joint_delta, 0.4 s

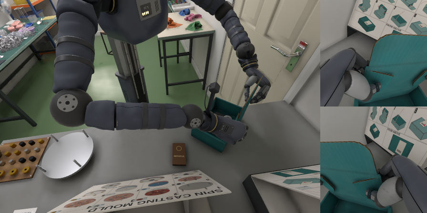R joints 46 44 -76 93 43 -17 79, 566 -77 166, 1 74 -67, 100 -1 0, 2, tips 14 31 124, 20 47 125, 3 48 125, -12 51 120, -28 49 109. L joints 42 44 -70 94 38 -21 82, 564 77 166, 4 -74 -67, -100 -6 0, 2, tips 14 -32 123, 20 -49 124, 4 -50 124, -12 -53 120, -28 -49 109. Torso joints 849. Base. Camera 601 -492 634, -49 50 -71, 77 64 -9

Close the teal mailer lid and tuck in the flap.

R520490485470526512488498t502522493i499486493m502491495r500500500l500500500 L544483459457556523466498t501484495i499512496m501509497r500499501l501499500 B500500500
